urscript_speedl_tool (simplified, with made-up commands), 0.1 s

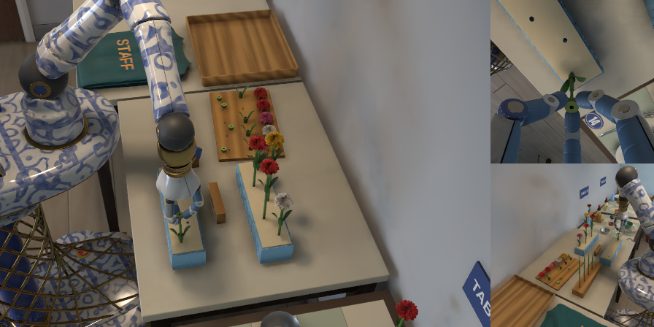R -101 1060 863, 0 100 0, 61 0 -79, 11, tips 0 -14 146, 12 6 147, -12 7 147. Base. Camera 1225, 3 72 70, 100 -4 0

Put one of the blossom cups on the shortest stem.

speedl(in_tool([0.001, 0.002, 0.020, 0.00, 0.00, 0.00]), a=5)
rq_move(255)
set_thumb([0.000, 0.000, 0.000])
set_index([0.000, 0.000, 0.000])
set_middle([0.000, 0.000, 0.000])
set_base([0.000, 0.000, 0.00])
